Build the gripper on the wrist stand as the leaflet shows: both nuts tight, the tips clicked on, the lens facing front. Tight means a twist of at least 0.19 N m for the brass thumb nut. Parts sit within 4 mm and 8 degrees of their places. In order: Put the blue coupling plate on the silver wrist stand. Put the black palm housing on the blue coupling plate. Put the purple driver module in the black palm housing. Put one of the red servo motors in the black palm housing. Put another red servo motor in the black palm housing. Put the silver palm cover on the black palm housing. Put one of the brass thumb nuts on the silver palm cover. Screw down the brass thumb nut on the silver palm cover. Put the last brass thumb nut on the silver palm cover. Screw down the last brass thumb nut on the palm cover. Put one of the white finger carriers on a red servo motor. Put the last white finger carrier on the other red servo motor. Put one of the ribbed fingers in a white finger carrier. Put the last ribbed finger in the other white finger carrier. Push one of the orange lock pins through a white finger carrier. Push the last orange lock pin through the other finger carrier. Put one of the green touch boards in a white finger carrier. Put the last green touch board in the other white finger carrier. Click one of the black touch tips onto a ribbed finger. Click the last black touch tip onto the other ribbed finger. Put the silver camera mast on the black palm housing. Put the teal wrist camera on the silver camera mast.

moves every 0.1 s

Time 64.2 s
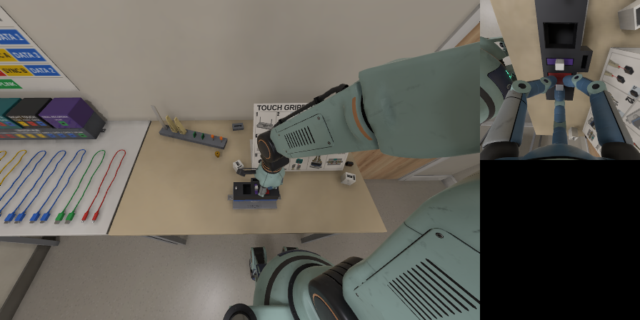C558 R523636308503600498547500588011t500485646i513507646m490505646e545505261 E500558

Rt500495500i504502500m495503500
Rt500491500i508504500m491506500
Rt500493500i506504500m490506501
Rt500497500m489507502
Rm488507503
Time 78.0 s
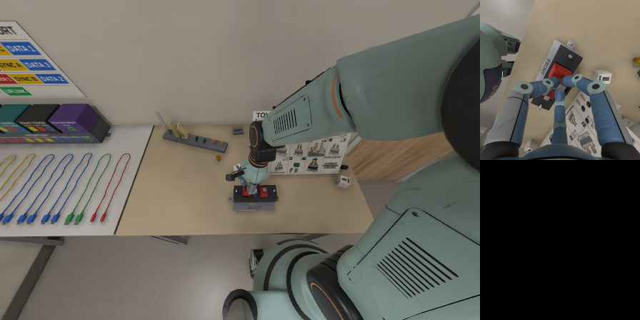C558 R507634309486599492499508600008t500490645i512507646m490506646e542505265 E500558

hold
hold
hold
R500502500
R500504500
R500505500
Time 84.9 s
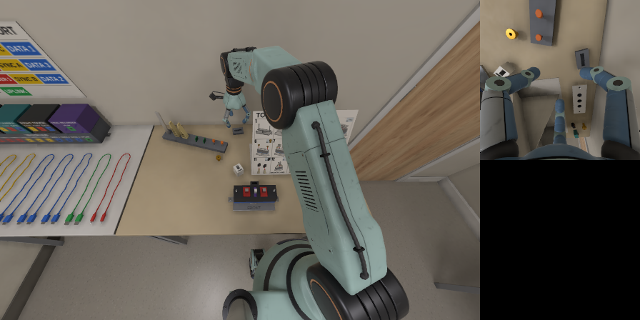C558 R495632391499600500561501579072t500456646i538522646m462522646e524544313 E500558

R559500516500508499500t500496500i504502500m496502500
R559500516500509499500t500497500m497502500
R560501516500509499500t500495500i504503500m496503500
R560504516500509499500i503502500m497502500
R557512515500510500500t500495500i505503500m495503500
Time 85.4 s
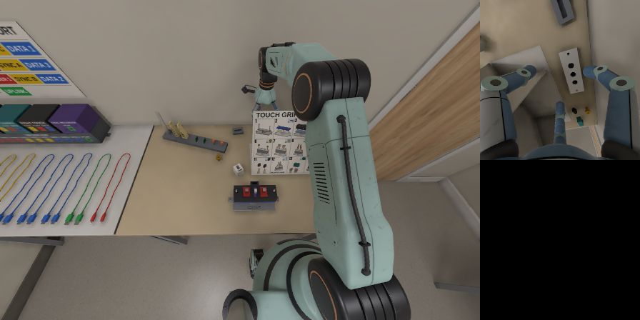C558 R528634400500600500573501568084t500450646i543525646m457525646e539545317 E500558

R547528512500511500500
R537541510500511499500t500496500i504502500m496502500
R522549506500510499500t500497500
R508548502501508499500t500497500i503501500m497501500
R501539500501506499500i502501500
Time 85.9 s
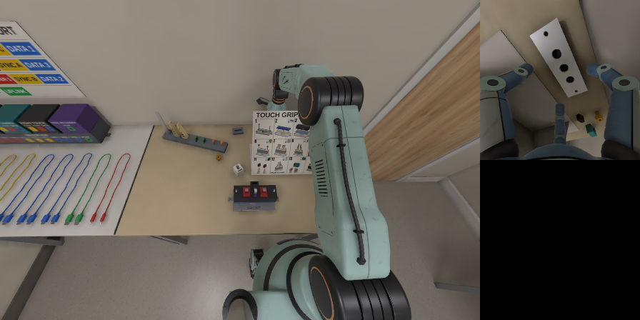C558 R541656403500600499584500554094t500445646i548527646m452527646e546556324 E500558

R500528500501504500500
R500515500501502500500
R500505500
hold
hold
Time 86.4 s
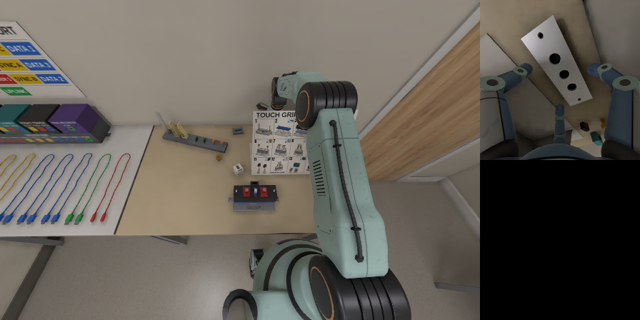C558 R541662404500600500586500552096t500444646i548528646m451528646e546560326 E500558

R499507499
R499515498
R500518499
R500515500
R500508500
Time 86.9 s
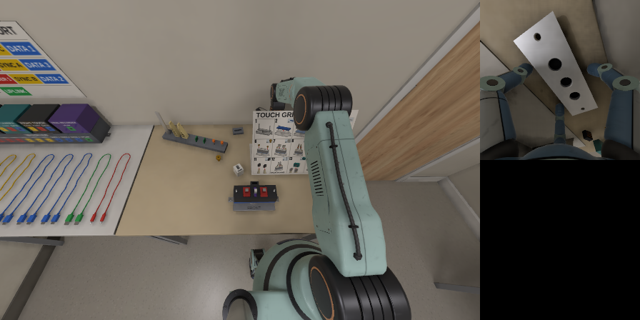C558 R541669403500600500586500552096t500444646i548528646m451528646e546563327 E500558

hold
hold
R500500500t500507500i494497500m506497500
Rt500513500i489494500m511494500
Ri489494500m511494500
Rt500506500i494497500m506497500
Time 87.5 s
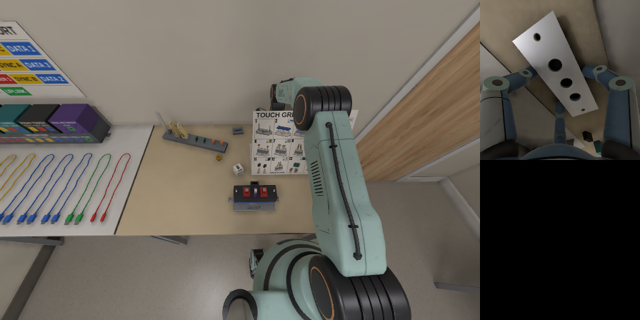C558 R541669403500600500586500552077t500455647i541523647m459523646e546563327 E500558

Ri496498500m504498500
Rt500505499i491495499m508496499
Rt500508499i488493498m511495498
Ri488493498
Rt500510498i485491497m511497498
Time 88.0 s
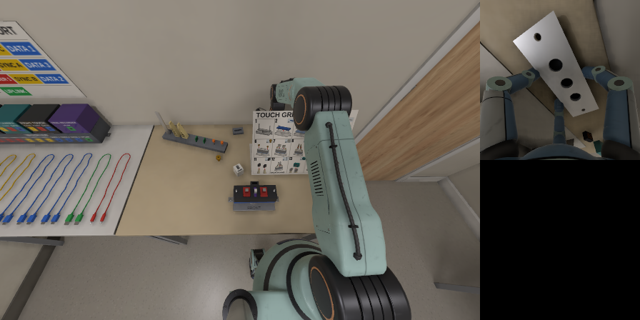C558 R541669403500600500586500552070t500458646i540523647m464519646e546563327 E500558

Ri485490497
Ri486491498m510499499
Rt500507499i486490497m509500499
R500498500m509501499
R500495500
R500492500
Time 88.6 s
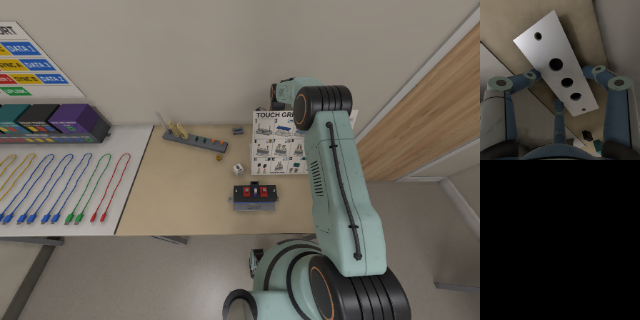C558 R541668403500600500586500552068t500460646i541523647m465519646e546563327 E500558

R500489500m510501499
R500485500
R500483500
R500489500
R500497500499500500500i484492497m508496498
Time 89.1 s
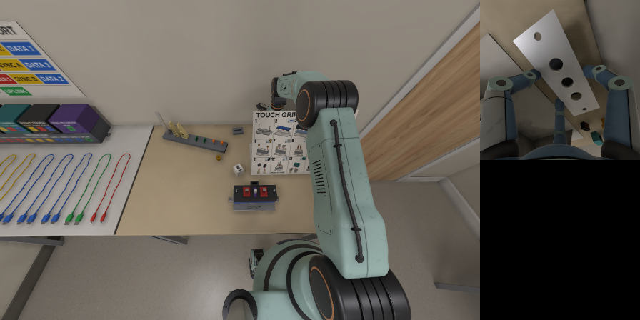C558 R541662403500600500586500552068t500460646i541523647m466519646e546559326 E500558

hold
hold
R487496497501493496500
R472493493501486493500i486490497m509500498
R457490488499478490500
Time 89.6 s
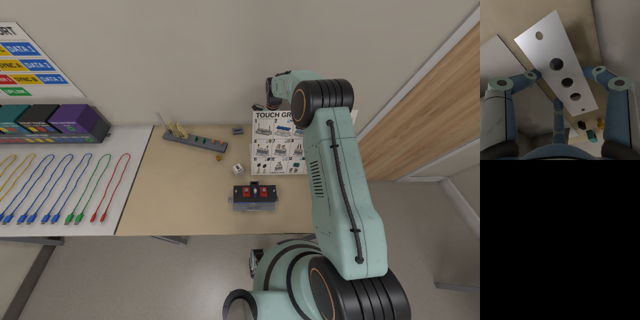C558 R535660402505600501580496560067t500461646i540524647m466516646e541558325 E500558

R449489484498473489500
R445489479495469491500
R446488474491466495500m509501499
R452489469488465499500
R456488464486464502500
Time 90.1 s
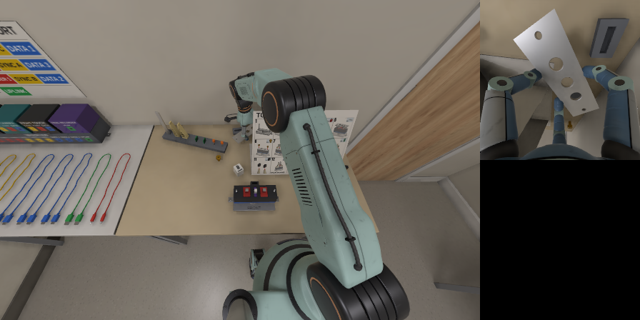C558 R508654389518598497531497595066t500461646i541523647m467517646e524553318 E500558

R464486462487464503500
R469484460488464504500
R475482458491463503500m509502499
R480482456493462503500
R486483453494462504500
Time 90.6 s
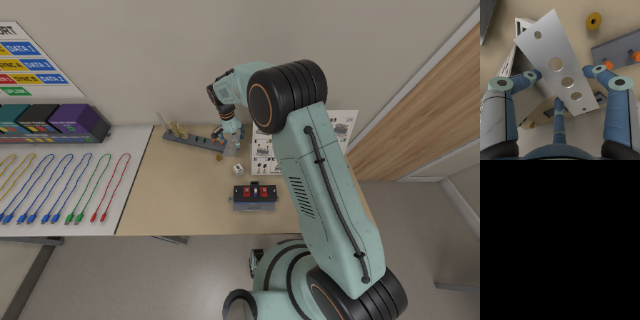C558 R492646367519598492463515592066t500461646i542523647m467517646e517540307 E500558

R491485450495463506500
R496487447495464510500
R500489446494464513500
R507491446496464514500
R512492448498465515500
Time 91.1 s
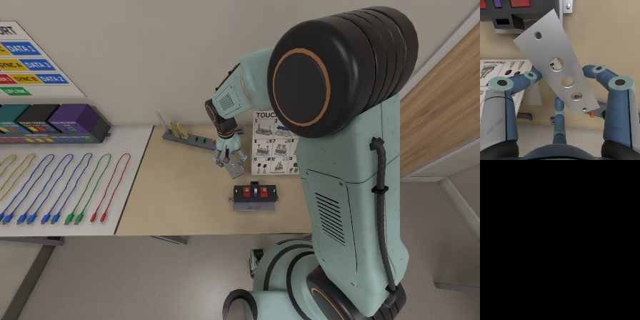C558 R491640338506600494410508544066t500461646i542523647m467517646e524520288 E500558

R518491454500465513500
R524492461503463509500
R529494468505463505500i485490497m508503498
R533496472505463501500
R533499478503467498500
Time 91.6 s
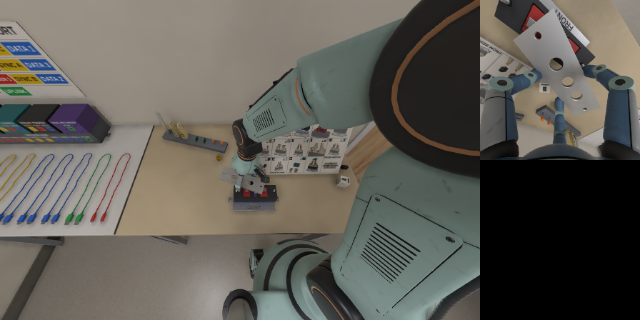C558 R504637318495600500403495476066t500461646i542523647m468518646e537507271 E500558

R529503483501472496500i483492498m506497499
R521509489499481496500
R512513495499490497500
R504510498i485491497m508500498
hold
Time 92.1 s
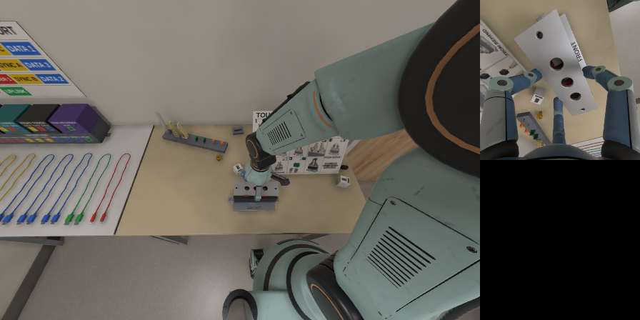C558 R514641312499600499415499448066t500461646i540524647m466515646e539507270 E500558

R500500500
hold
hold
R500500501499499499500i486490497m509502499
R499501500
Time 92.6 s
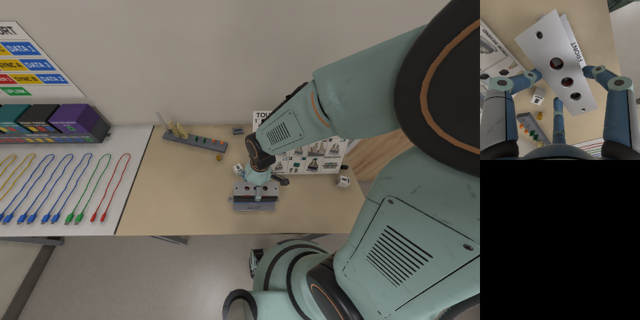C558 R514641313500600499415500448066t500461646i541523647m467515646e539507270 E500558

R499501500499499500500
R500501500
R501500501500499500500
hold
hold
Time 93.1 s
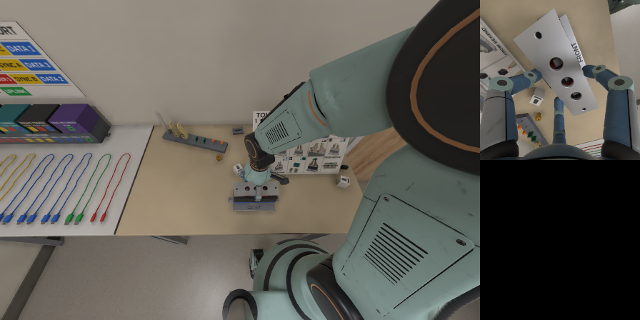C558 R514642313500600498416499446066t500461646i542523647m468516646e538507271 E500558

hold
R499500500500501500500
R499501500499502500500
hold
R500501500
R500502500
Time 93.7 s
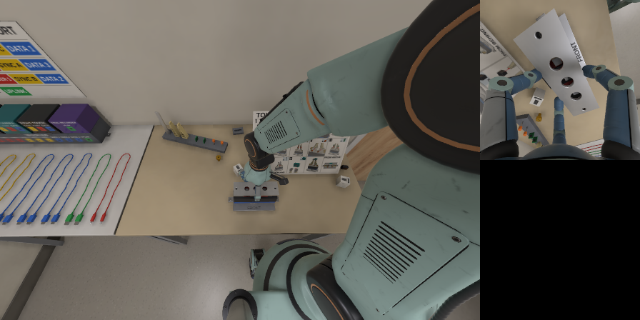C558 R513642313500600497415499448066t500461646i542523647m468516646e538508272 E500558

R500503500
R500503500
R501503500
hold
R500500500
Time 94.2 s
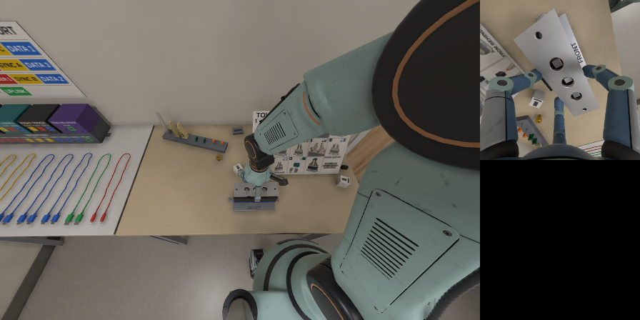C558 R514644313500600497415499448066t500461646i542523647m468516646e537508273 E500558

hold
hold
R500506500
R500511500
R500511500i485489497m508502498
R500508500
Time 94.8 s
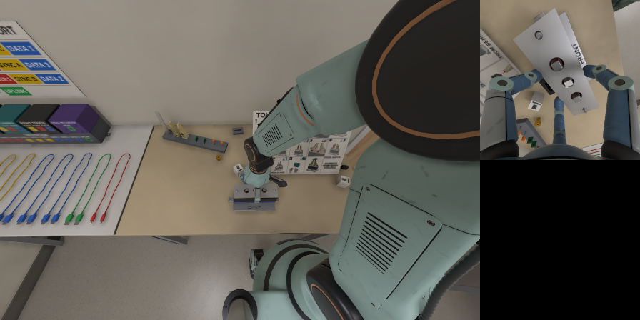C558 R514647313501600497415499448065t500462646i542523647m468516646e536510276 E500558

hold
hold
hold
Rt500502500i492495499m504501500
Rt500501500i500500501m501500500
Rt500498500i502501500m498501500
